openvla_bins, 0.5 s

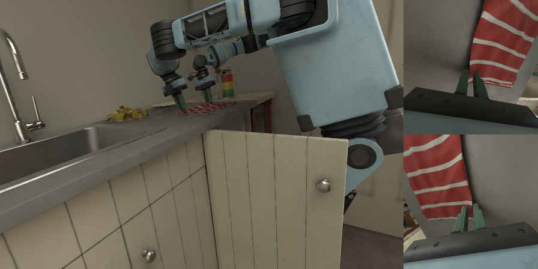R 40 -182 1136, 25 97 4, -75 17 64, 13. L -89 -124 970, 36 91 20, 76 -16 -63, 13. Base. Camera 1064, -12 -96 -26

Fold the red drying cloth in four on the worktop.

125 127 130 131 127 131 67 125 127 130 132 127 132 67 128 128 128
